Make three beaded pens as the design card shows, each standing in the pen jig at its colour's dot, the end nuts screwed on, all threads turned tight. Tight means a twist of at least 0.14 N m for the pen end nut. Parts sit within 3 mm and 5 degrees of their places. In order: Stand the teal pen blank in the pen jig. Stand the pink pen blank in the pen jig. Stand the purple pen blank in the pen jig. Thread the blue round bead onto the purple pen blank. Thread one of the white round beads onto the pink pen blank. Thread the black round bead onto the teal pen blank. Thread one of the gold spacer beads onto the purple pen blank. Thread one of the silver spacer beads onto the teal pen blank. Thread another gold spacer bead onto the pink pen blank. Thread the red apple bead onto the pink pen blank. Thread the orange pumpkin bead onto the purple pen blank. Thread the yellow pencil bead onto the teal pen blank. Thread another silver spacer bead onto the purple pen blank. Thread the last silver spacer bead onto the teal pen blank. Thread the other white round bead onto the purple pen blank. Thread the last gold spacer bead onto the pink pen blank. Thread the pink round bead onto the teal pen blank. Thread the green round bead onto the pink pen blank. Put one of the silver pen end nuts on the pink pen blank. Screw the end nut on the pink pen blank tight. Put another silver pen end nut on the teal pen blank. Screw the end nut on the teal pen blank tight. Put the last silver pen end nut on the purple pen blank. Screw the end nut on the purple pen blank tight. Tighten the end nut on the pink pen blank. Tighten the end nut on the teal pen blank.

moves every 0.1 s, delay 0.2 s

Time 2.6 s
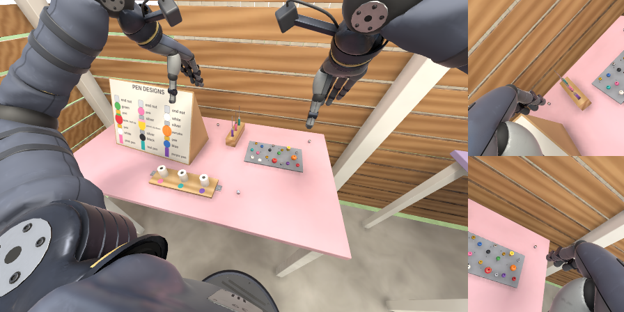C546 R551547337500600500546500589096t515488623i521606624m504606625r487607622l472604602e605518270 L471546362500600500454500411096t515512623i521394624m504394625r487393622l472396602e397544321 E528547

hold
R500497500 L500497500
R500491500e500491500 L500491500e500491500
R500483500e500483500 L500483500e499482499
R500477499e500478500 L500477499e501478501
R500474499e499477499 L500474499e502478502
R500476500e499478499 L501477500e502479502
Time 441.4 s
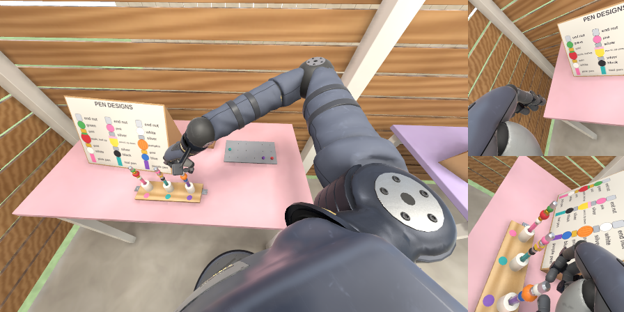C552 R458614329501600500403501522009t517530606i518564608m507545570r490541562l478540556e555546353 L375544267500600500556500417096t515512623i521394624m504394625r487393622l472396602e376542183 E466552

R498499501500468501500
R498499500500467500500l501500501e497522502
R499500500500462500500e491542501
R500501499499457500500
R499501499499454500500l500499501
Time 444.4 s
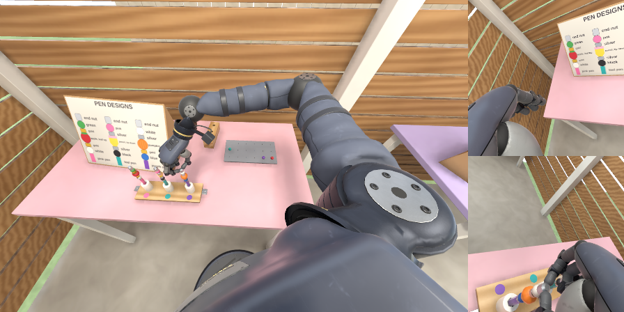C552 R457614328500600500419500441001t517535606i518558607m507544568r490540560l479540554e551556353 L375543267500600500556500417096t515512623i521394624m504394625r487393622l472396602e376542183 E466552

R502500500500536500500
R502500500500537500500
R502501500500538500500m500501498r500501499l500501499
R501500500501540500500
R501500500501545499500
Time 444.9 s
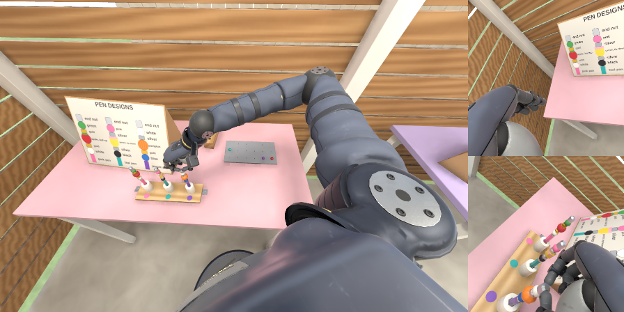C552 R458615329500600499401500513001t517535606i518558607m507544564r490541557l479540552e557553353 L375544267500600500556500417096t515512623i521394624m504394625r487393622l472396602e376544183 E466552

R501500500500549499500t502508496r499501499l500501499
R501500499500551500500e458511500
R501500499501551499500 Le501498499
R501500499501550499500e447509493
R501500498501546498500e450497492
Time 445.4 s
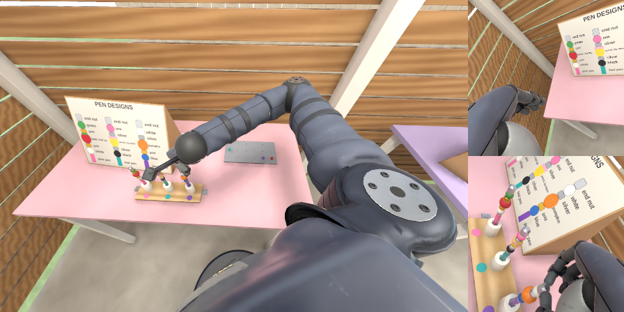C552 R459614329499600499447500585002t517535606i518558608m507545563r490542556l478542551e540558353 L375544267500600500556500417096t515512623i521394624m504394625r487393622l472396602e376543183 E466552

R501500498500538498500e458485492
R500500499500527498500e469482493
R500500499500514499500
hold
hold
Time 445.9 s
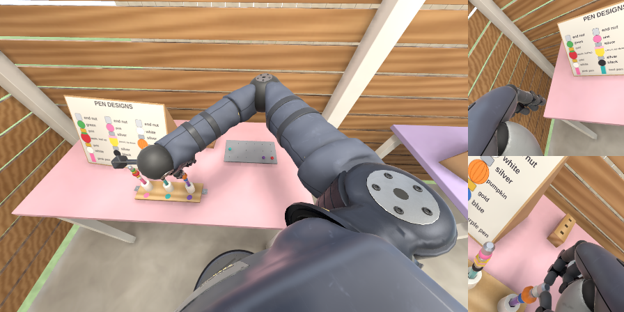C552 R459614328499600500503500600002t517535606i518558608m507545563r490542556l478542551e523554350 L375544267500600500556500417096t515512623i521394624m504394625r487393622l472396602e376542183 E466552

R501500500500500499500
hold
hold
Rt501506497i501495497e499494500
R500500500500497500500t500501499i500499499e501489501
